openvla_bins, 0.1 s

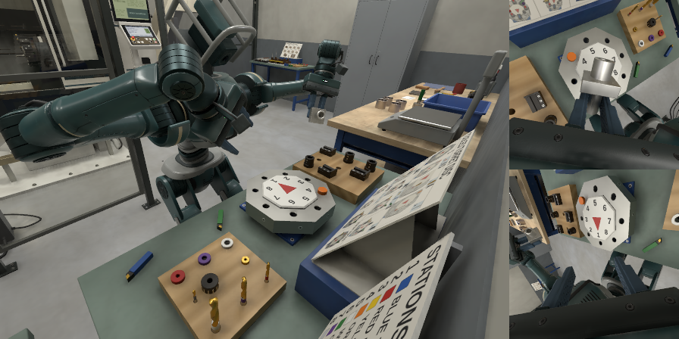R -33 -76 523, 36 31 88, -45 88 -13, 62. L 197 -181 771, -21 97 11, -97 -19 -18, 19. Base. Camera 1350, 4 -86 -51

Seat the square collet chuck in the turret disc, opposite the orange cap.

128 128 128 128 128 128 145 118 121 109 117 143 139 1 128 128 128
